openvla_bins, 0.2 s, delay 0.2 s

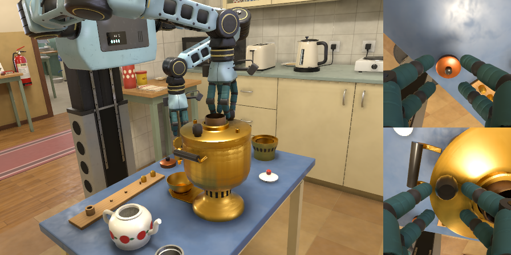R 85 -45 786, 6 94 33, -39 32 -86, 31, tips 18 -24 131, 19 24 131, -19 24 131, -19 -23 131. L -44 7 1044, 6 94 32, 18 31 -93, 28, tips 19 22 131, 19 -22 131, -19 -22 131, -19 22 131. Base. Camera 476, -6 -94 -33

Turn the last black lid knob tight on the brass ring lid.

128 128 128 128 128 128 51 128 133 128 128 124 128 128 124 128 128 132 129 128 128 128 128 128 128 63 128 128 128 128 128 128 128 128 128 128 128 128 128 128 128
